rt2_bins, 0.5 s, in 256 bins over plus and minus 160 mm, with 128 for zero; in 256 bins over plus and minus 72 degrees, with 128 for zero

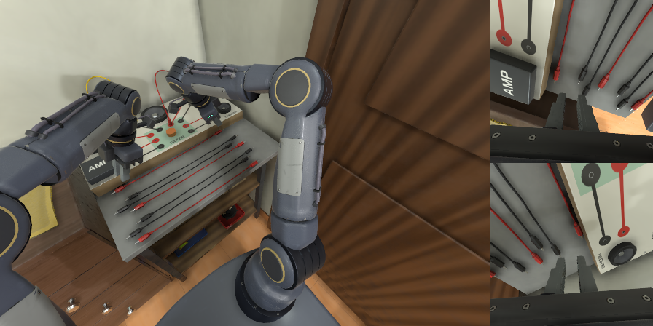R 538 -321 100, 11 -42 -90, 95 -23 22, 17. L 501 23 101, 5 39 -92, -95 -26 -16, 17. Base. Camera 33 -48 545, 50 -39 -77, -62 -79 0

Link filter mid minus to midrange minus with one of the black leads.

0 92 130 88 106 153 148 216 103 159 87 152 148 114 216 128 128 128
